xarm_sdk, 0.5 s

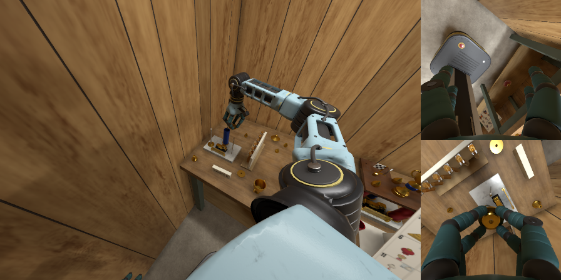R 460 -528 999, -1 0 -100, 26 97 0, 11, tips 20 -13 130, 19 15 131, -19 17 131, -19 -16 131. L 240 171 793, 11 -37 -92, 67 -65 34, 112, tips 19 66 131, 19 -66 131, -19 -66 131, -19 66 131. Base. Head -42 45. Camera 112 -56 1458, 53 -47 -71, -67 -74 0
right.set_servo_cartesian([460.2, -528.3, 998.7, 180.0, -0.4, 164.8])
right.set_gripper_position(86)
right.move_thumb(19.6, -12.9, 130.3)
right.move_index(18.6, 14.6, 131.2)
right.move_middle(-18.6, 16.6, 131.2)
right.move_ring(-18.6, -16.0, 130.9)
left.set_servo_cartesian([239.7, 170.8, 792.8, 159.5, 10.4, 42.0])
left.set_gripper_position(850)
left.move_thumb(18.6, 66.1, 131.1)
left.move_index(18.6, -66.1, 131.0)
left.move_middle(-18.6, -66.1, 131.0)
left.move_ring(-18.6, 66.1, 131.0)
base.move(0.0, 0.0, 0.0)
head.move(-41.9, 44.9)

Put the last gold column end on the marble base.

right.set_servo_cartesian([461.0, -529.0, 978.8, 179.9, 0.0, 164.8])
right.set_gripper_position(0)
right.move_thumb(18.3, -2.3, 125.8)
right.move_index(18.6, -2.5, 124.0)
right.move_middle(-18.6, -0.6, 124.1)
right.move_ring(-18.6, 0.7, 123.9)
left.set_servo_cartesian([239.7, 170.8, 792.8, 159.4, 10.4, 42.0])
base.move(0.1, 0.2, 0.0)
